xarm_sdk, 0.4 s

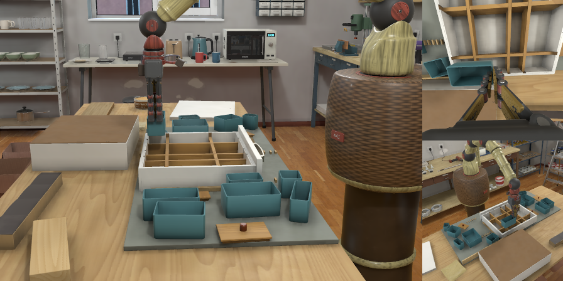R 715 -246 175, -1 -1 -100, 32 95 -1, 2. Base. Camera 1141 1201 509, -38 -89 -27, -92 39 0
arm.set_servo_cartesian([715.0, -246.2, 174.7, -179.2, -0.1, 161.1])
arm.set_gripper_position(13)
base.move(0.0, 0.0, 0.0)

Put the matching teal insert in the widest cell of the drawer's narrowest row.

arm.set_servo_cartesian([732.4, -196.6, 155.2, -179.4, 0.0, 161.3])
arm.set_gripper_position(0)
base.move(0.1, 0.1, 0.0)
